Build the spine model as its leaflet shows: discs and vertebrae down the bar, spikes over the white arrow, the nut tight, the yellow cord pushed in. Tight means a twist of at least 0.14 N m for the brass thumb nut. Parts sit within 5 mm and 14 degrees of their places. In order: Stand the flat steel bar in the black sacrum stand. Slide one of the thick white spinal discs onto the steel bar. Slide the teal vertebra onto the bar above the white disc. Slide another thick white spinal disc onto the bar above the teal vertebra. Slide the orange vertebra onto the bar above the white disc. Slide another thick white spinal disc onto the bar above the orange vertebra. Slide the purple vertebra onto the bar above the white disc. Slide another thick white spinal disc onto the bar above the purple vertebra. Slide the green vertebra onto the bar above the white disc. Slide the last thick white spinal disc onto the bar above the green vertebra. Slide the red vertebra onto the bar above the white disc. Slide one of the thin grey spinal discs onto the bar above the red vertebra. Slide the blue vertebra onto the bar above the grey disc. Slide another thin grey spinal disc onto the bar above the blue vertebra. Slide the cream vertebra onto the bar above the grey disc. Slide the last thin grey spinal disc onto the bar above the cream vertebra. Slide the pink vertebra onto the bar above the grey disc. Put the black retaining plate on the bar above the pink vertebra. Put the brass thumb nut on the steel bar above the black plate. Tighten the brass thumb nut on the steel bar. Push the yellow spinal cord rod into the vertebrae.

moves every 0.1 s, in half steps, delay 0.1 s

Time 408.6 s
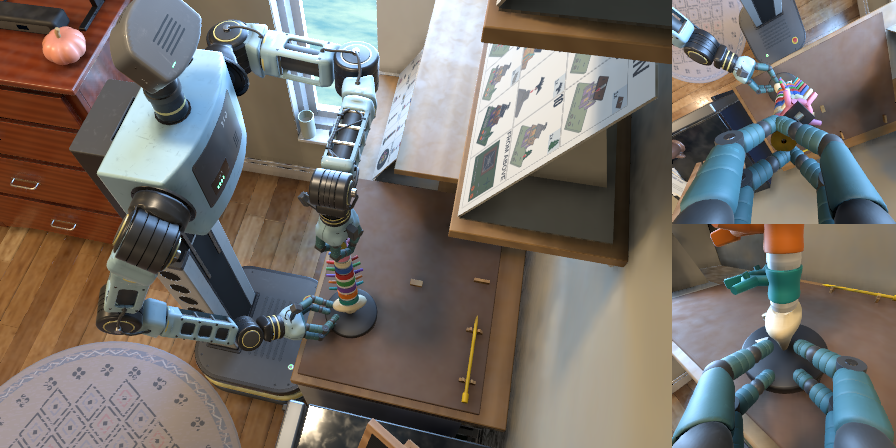C560 R465863392587537532535500406020t518482631i519518631m481518631r481482631e362790372 L478780397500600500578500562000t520497626i519490632m481502626r481509632e491732472

L497498503500624500500
L499500502500586500500m500521485
L499500502500488500500t498488493
Li500537475m500518487r500463475
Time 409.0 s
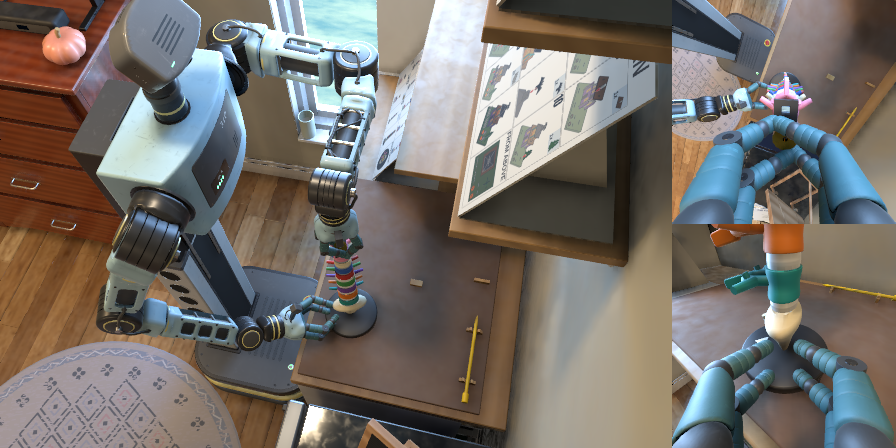C560 R465863392587537532535500406020t518482631i519518631m481518631r481482631e362790372 L478779396500600500598500518000t520496626i519489633m481505625r481511632e491731471

hold
hold
Rm500501500
Rr500500499
